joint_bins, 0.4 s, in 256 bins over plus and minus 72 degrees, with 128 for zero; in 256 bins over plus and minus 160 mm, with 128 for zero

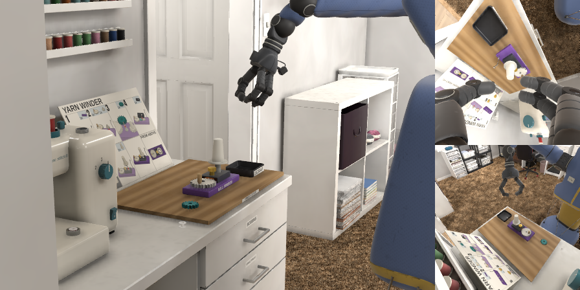R joints 134 43 -113 111 -55 28 15, 750 -108 1045, 21 42 -88, -89 45 0, 43, tips 0 -33 159, 15 32 160, -15 32 160. Torso joints 455. Camera -576 1587 1426, 63 -74 -23, -76 -65 0

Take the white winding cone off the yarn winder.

111 141 130 141 155 103 128 72 128 128 128 128 128 128 128 128 128 128
